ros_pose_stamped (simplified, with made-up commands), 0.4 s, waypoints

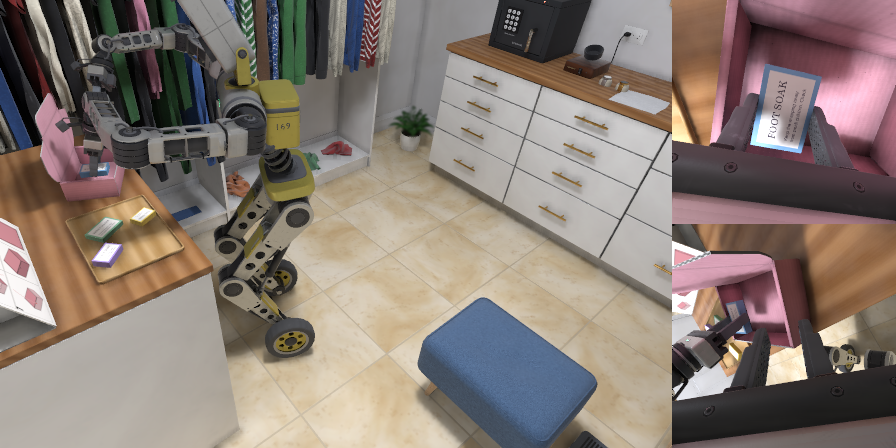R 500 -201 1008, 22 63 -75, -2 -76 -64, 30. L 501 35 921, 28 1 -96, -2 -100 -1, 49. Base. Camera 140 1350 1676, -23 -74 -63, -96 26 4
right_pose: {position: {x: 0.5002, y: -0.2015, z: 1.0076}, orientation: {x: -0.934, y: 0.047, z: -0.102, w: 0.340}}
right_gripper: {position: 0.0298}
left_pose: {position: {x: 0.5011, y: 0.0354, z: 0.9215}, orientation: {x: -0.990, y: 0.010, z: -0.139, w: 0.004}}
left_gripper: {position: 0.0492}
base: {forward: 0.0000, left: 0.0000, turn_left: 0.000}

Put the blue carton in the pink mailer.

right_pose: {position: {x: 0.5002, y: -0.2012, z: 1.0075}, orientation: {x: -0.934, y: 0.047, z: -0.102, w: 0.340}}
left_pose: {position: {x: 0.5012, y: 0.0358, z: 0.8715}, orientation: {x: -0.990, y: 0.010, z: -0.140, w: 0.002}}
left_gripper: {position: 0.0392}
base: {forward: 0.0001, left: 0.0000, turn_left: 0.000}
